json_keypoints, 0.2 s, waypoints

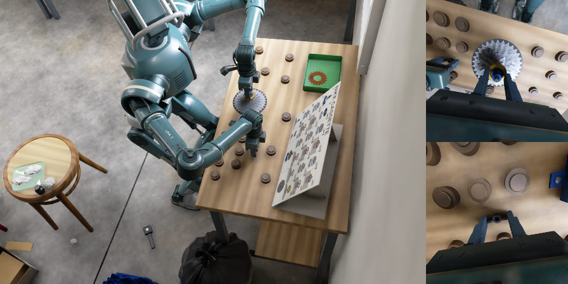R 433 -172 14, 0 0 -100, -6 100 0, 43. L 376 2 148, 1 -1 -100, -3 100 -1, 32. Base. Camera 691 -1012 1462, -25 48 -84, 95 27 -13
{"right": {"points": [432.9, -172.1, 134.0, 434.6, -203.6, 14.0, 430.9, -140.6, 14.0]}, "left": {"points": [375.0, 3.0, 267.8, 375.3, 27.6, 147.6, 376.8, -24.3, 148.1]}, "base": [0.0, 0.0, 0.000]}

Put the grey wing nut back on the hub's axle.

{"right": {"points": [432.9, -171.5, 144.0, 434.4, -199.8, 24.0, 431.0, -143.1, 24.1]}, "left": {"points": [374.2, 4.4, 278.3, 374.4, 28.9, 158.0, 375.9, -23.0, 158.7]}}
